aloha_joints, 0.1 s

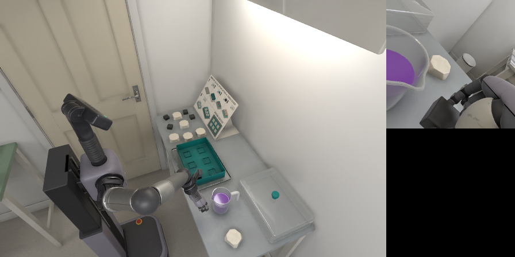R joints 147 40 21 125 80 74 -32, 449 -256 100, 18 3 -98, 21 -98 0, 20, tips 13 16 104, 12 61 105, 5 36 54, -8 34 49. Torso joints 749. Base. Camera 247 -737 1099, 24 69 -68, 94 -35 -3
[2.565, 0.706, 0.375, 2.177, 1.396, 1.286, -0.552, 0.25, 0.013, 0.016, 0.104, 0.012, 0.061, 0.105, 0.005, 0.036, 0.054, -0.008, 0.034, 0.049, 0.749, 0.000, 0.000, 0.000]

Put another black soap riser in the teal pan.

[2.443, 0.503, 0.574, 2.115, 1.577, 1.351, -0.398, 0.07, 0.014, 0.031, 0.101, 0.015, 0.046, 0.102, 0.005, 0.037, 0.053, -0.008, 0.034, 0.048, 0.749, 0.000, 0.000, 0.000]
